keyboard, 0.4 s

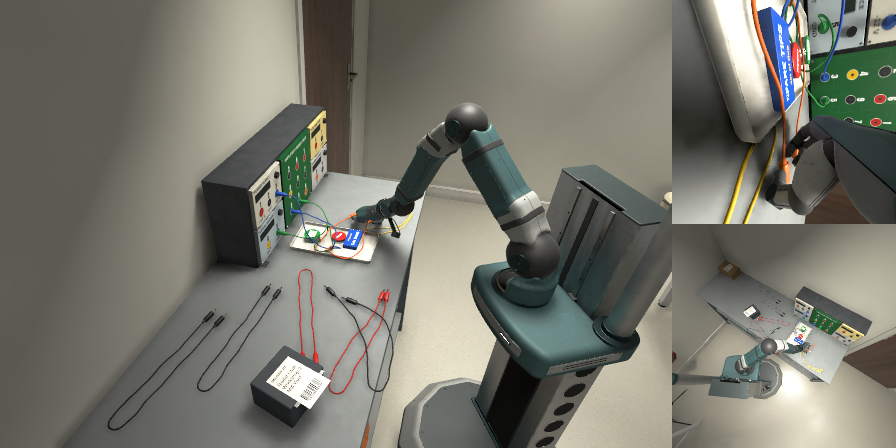R 118 856 1213, 13 76 63, -98 0 21, 11, tips 17 28 106, 17 66 107, 7 43 75. Base. Camera 857, 0 58 81, 100 0 0

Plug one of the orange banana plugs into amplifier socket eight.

> d1 f1 x9 thumb 0 3 0 index 0 -5 0
